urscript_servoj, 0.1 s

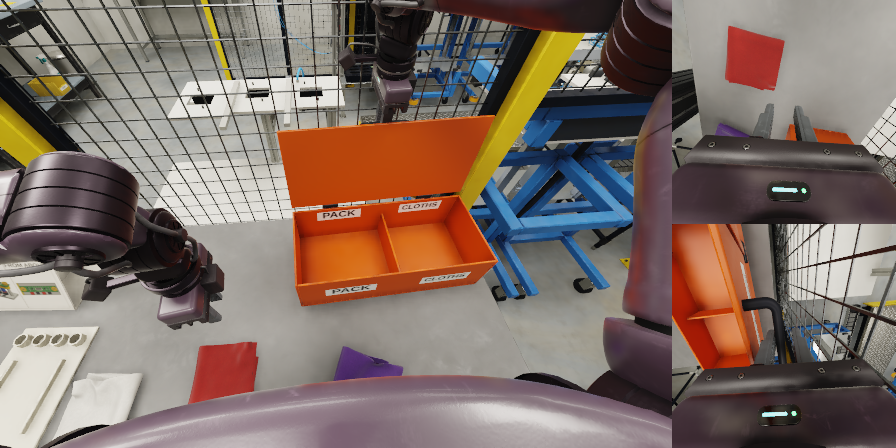R joints 125 14 -128 63 -75 37 43, 632 -160 312, 14 0 -99, 99 4 14, 23. L joints 115 59 -105 144 -84 14 93, 301 193 186, -1 0 -100, 99 14 -1, 28. Torso joints 774. Base. Head -6 53. Camera 129 -7 628, 60 -6 -80, -10 -100 0
servoj([2.1902, 0.2399, -2.2285, 1.0953, -1.3156, 0.6540, 0.7454]) # right
rq_move(202) # right
servoj([2.0145, 1.0223, -1.8266, 2.5180, -1.4600, 0.2406, 1.6205]) # left
rq_move(189) # left
set_torso([0.774])
set_base([0.000, 0.000, 0.0000])
set_head([-0.0985, 0.9191])

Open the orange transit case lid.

servoj([2.2078, 0.2385, -2.2267, 1.0910, -1.3293, 0.6643, 0.7373]) # right
rq_move(204) # right
servoj([2.0146, 1.0233, -1.8267, 2.5191, -1.4601, 0.2403, 1.6207]) # left
